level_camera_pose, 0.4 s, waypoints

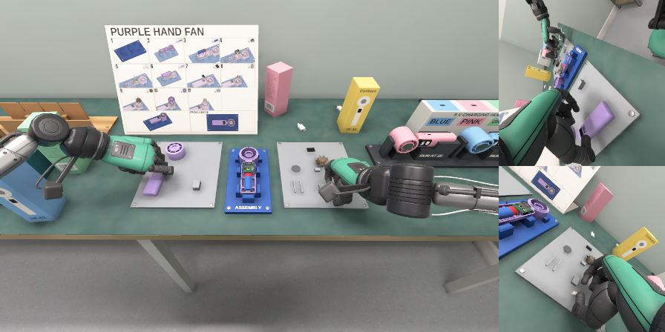R 194 430 300, -2 99 11, -8 -11 99, 6, tips 18 32 107, 18 62 108, 7 43 74, -10 40 66, -21 39 60. L -237 428 355, 7 92 39, -100 4 8, 28, tips 16 -17 107, 16 -77 107, 6 -43 74, -10 -40 66, -21 -39 59. Base. Head 0 39. Camera 451, 0 75 66, 100 0 0
R548608325498599511492489599006t500500500i500500500m500500500r500500500l500500500 L441607339507592539400504508028t500500500i500500500m500500500r500500500l500500500 B500500500 E500500

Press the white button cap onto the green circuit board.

R549610325499599510493490599006l501500500
